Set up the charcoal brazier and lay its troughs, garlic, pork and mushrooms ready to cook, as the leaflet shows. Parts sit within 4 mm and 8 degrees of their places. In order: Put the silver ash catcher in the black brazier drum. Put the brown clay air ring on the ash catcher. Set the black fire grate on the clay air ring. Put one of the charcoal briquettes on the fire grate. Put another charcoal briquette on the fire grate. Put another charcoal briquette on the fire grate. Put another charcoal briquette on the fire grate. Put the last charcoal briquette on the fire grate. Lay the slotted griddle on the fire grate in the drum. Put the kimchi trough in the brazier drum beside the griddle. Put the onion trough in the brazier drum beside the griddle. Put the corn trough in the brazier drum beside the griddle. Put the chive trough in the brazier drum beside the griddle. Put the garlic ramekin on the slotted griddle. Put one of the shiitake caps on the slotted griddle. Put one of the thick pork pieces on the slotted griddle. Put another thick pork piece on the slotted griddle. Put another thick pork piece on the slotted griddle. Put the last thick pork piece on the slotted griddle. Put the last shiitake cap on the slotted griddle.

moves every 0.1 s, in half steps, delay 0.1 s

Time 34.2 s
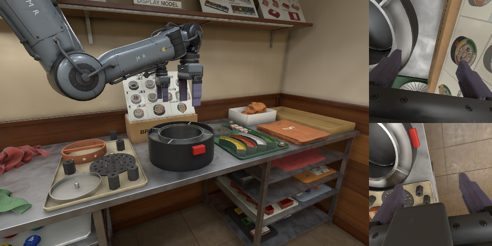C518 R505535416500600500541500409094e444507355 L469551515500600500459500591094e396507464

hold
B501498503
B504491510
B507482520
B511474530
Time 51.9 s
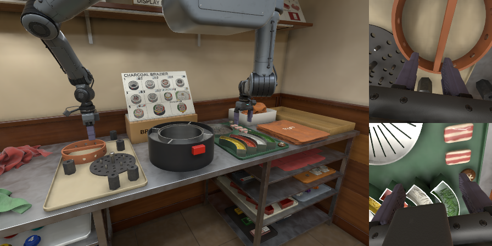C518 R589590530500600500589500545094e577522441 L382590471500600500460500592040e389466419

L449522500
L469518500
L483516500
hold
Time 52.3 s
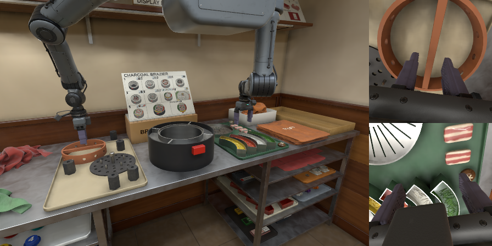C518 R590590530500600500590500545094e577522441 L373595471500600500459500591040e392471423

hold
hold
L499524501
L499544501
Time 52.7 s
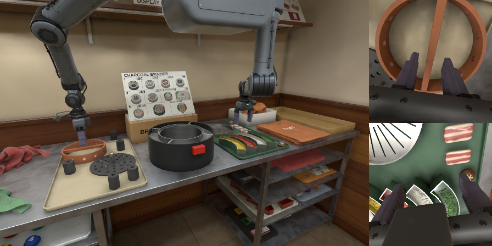C518 R589591530500600500589500545094e577522441 L372597471500600500459500591040e393472425

L503544500
L500530500
L499514499
hold
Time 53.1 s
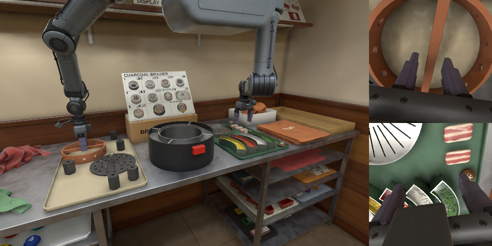C518 R590590530500600500590500545094e577522441 L372604471500600500459500591040e397478428

hold
L500500500500500500460
hold
hold
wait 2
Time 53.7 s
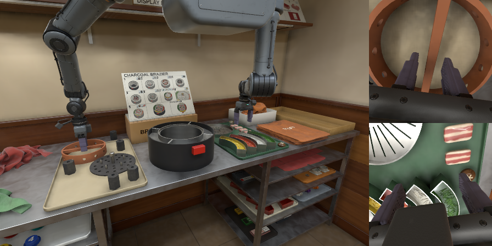C518 R590590530500600500590500545094e577522441 L372604471500600500459500591031e397478428

hold
hold
hold
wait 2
L506460500e473462485
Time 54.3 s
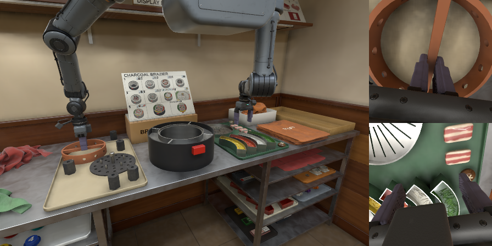C518 R590590530500600500590500545094e577522441 L372604471500600500459500591014e397478428

L514420500
L528394503500498500500
L555390501
L583404501
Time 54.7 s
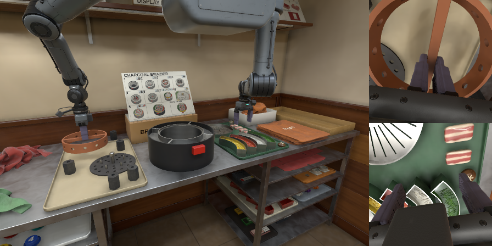C518 R589590530500600500589500545094e577522441 L378587471499600500459500591014e389467421

L600422501
L615442501499498499500e491474489
L620456501e499488507
L626470501e504502521
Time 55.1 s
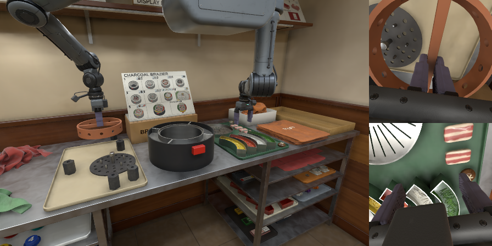C518 R590590530500600500590500545094e577522441 L400572471499600500458500591014e385458414

L627480499e509512531
L627488499501498499500e516520544
L629492501e523526556
L629498501e531532568
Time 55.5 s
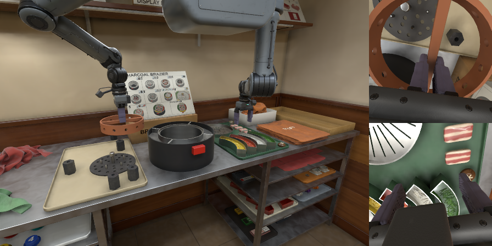C518 R590591530500600500590500545094e577522441 L432568470499600500456499590014e388462424

L627500499499500499500e540536573
L627500499e551540579
L627500499e561540580
L626500498e570540580
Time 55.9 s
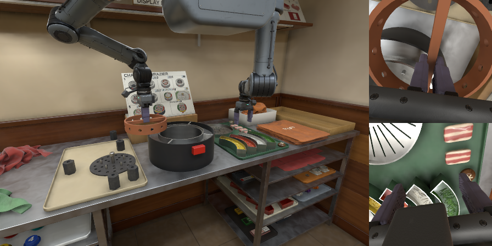C518 R590590530500600500589500545094e577522441 L460569470500600500456500590014e399470441

L623500501e580526587
L612500501e582508587
L596498500501498499500e581492580
L575498498e568494559
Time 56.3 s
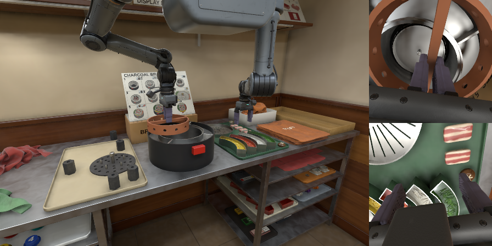C518 R590590530500600500590500545094e577522441 L485569470500600500455500589014e417473460

L557498500e555506535
L540498500e538510518
L525498500e526506511
L513500501
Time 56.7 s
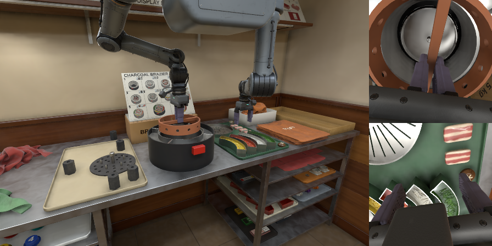C518 R590590530500600500589500545094e577522441 L495569470500600500455500589014e426475465

L504502501
L500502500
hold
hold
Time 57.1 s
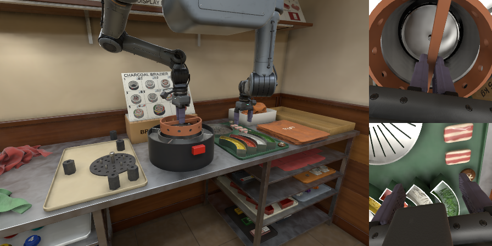C518 R590590530500600500589500545094e577522441 L496570470500600500455500589014e427475465

hold
L499504501499498501500
L499514501
L500520500
L501528499
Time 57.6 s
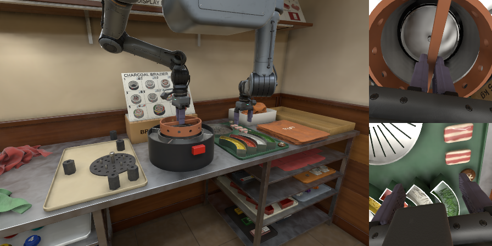C518 R590590530500600500590500545094e577522441 L496572470500600500454500589014e427477465

L500552500
L500574500
L500584500e518538484
L500586500e523536486
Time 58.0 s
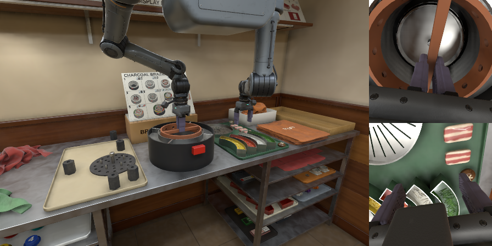C518 R590590530500600500590500545094e577522441 L496583470500600499454500589014e429482462

L500578500e523534486
L500564500e520528489
L500536500e513516493
L500508500e503504497
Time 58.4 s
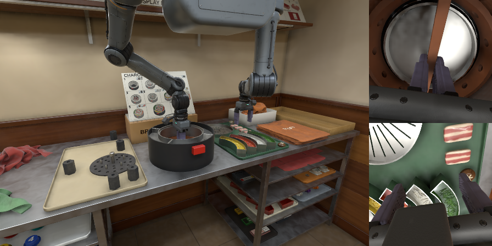C518 R590591530500600500590500545094e577522441 L496602470500600500455500589014e435490459

hold
hold
L500502500500500500512
hold
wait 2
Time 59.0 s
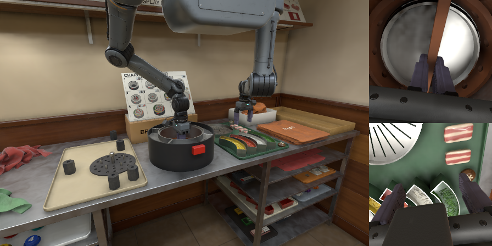C518 R589590530500600500589500545094e577522441 L496602470500600500454500589014e435490459

hold
hold
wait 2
L500462500
L496422499
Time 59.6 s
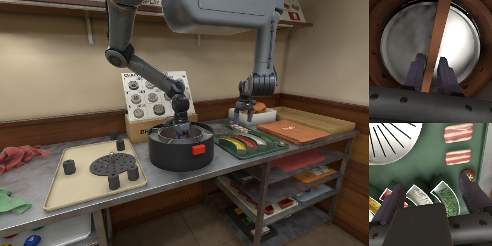C518 R590590530500600500589500545094e577522441 L496602470500600499454500589026e433489459

L476402496e453450513
L456400487500498500520e439440505
L428414479
L405440471
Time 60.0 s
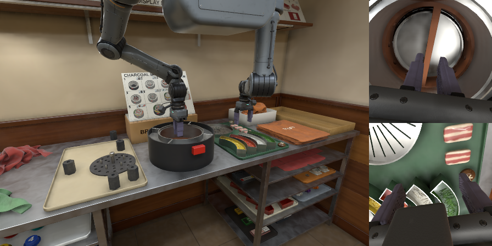C518 R590590530500600500589500545094e577522441 L489580468500600500454500589026e420477459

L391466465
L384486464e406456424
L381500464e415458413
L384508464e425462403
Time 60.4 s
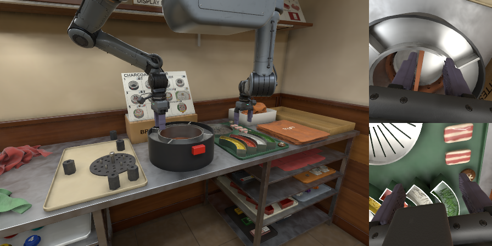C518 R590591530500600500590500545094e577522441 L465574461500600500454500589046e399468442

L387516464e436466400
L387522464e450470403
L390526467e461480403
L395530469e473492403
